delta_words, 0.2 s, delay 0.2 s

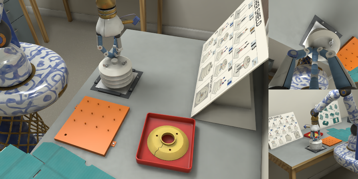R -104 511 726, 1 100 -1, -33 0 -94, 2, tips 0 -11 146, 5 2 144, -5 9 143. Base. Camera 614, -4 69 72, 100 6 0

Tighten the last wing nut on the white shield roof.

R left 2 up 6 away 1 cw 11 open 4t500499500i501501500m497501501 B500500500
